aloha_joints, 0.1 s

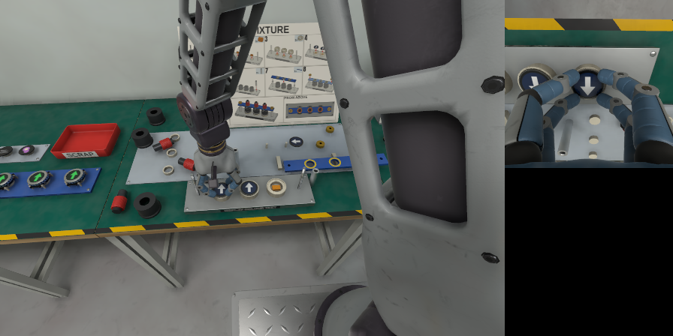R joints -35 27 127 0 26 -58, 644 247 48, 0 0 -100, -4 100 0, 22, tips 19 -19 146, 18 19 146, -18 18 146, -18 -21 147. Torso joints 384. Base. Head -4 51. Camera 298 185 546, 63 -4 -78, -7 -100 0
[-0.610, 0.475, 2.209, 0.002, 0.461, -1.006, 0.17, 0.019, -0.019, 0.146, 0.018, 0.019, 0.146, -0.018, 0.018, 0.146, -0.018, -0.021, 0.147, 0.384, 0.000, 0.000, 0.000, -0.066, 0.887]

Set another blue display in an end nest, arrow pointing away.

[-0.611, 0.474, 2.210, 0.002, 0.461, -1.005, 0.29, 0.019, -0.026, 0.147, 0.018, 0.027, 0.147, -0.018, 0.027, 0.147, -0.018, -0.027, 0.147, 0.384, 0.000, 0.000, 0.000, -0.066, 0.887]
